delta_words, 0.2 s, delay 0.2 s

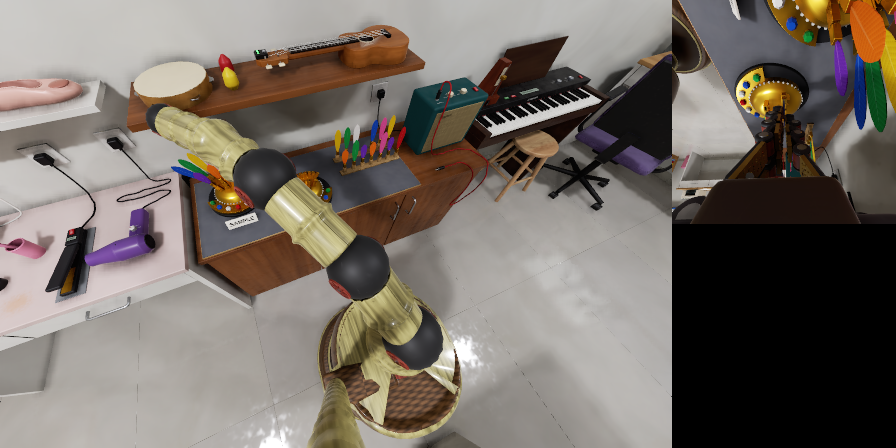R -294 593 595, 54 81 23, -39 0 92, 2. Base. Camera 808, 0 86 51, 100 -1 0

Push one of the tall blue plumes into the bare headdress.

R right 6 down 8 away 2 tipaway 0 close 2 B500500500
